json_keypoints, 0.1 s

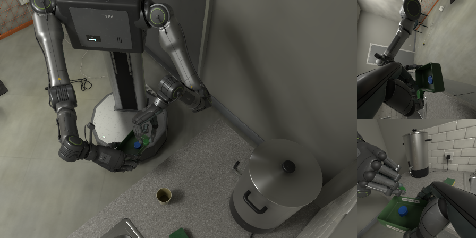R 670 178 1064, -57 32 -76, 49 87 0, 85, tips 18 5 148, 25 108 149, 5 108 149, -15 107 145, -33 105 130. L 636 253 1110, 61 10 -79, -16 99 0, 11, tips 18 -35 148, 18 -77 150, 8 -53 79, -12 -50 70, -26 -48 64. Camera 1226 389 2210, -54 -1 -84, -6 100 3
{"right": {"points": [738.5, 139.3, 1154.7, 644.6, 131.9, 1063.7, 696.4, 223.4, 1063.5], "thumb": [18.0, 4.7, 148.2], "index": [24.7, 107.5, 149.5], "middle": [4.8, 107.8, 149.2], "ring": [-14.6, 107.4, 144.8], "little": [-32.6, 105.4, 129.9]}, "left": {"points": [562.7, 240.7, 1204.0, 633.2, 268.1, 1109.6, 638.3, 237.2, 1109.6], "thumb": [18.0, -35.5, 148.1], "index": [18.1, -76.5, 149.7], "middle": [7.9, -52.7, 78.7], "ring": [-11.8, -50.0, 69.9], "little": [-25.5, -48.0, 63.6]}}

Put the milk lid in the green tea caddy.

{"right": {"points": [738.5, 139.5, 1154.7, 648.2, 138.7, 1063.7, 692.6, 217.1, 1063.6], "thumb": [17.5, 22.6, 148.2], "index": [24.2, 99.1, 149.2], "middle": [4.8, 101.9, 149.2], "ring": [-14.3, 104.2, 144.9], "little": [-32.5, 106.0, 130.2]}, "left": {"points": [577.9, 198.4, 1190.5, 649.4, 215.4, 1095.1, 651.5, 195.5, 1095.1], "thumb": [18.8, -40.4, 147.1], "index": [18.3, -71.0, 148.3], "middle": [7.9, -52.7, 80.7], "ring": [-11.8, -49.0, 71.7], "little": [-25.4, -48.3, 64.4]}}
